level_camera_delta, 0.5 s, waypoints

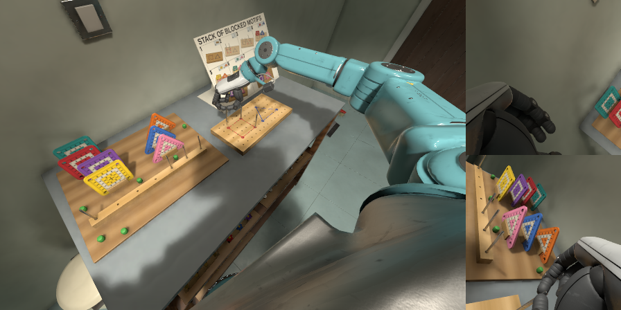R -26 400 507, -12 99 0, -99 -12 1, 0, tips 18 36 106, 20 52 108, 7 44 66. L -504 142 144, 0 100 0, 55 0 -83, 23, tips 15 -28 124, 24 -65 125, 6 -65 125. Base. Head -33 52. Camera 524, 0 79 61, 100 0 0

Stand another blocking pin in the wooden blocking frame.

R507524514501501499500t500502499i500497499m500500500 L500500500500500500501t500501500i500500500m500500500 B500500500
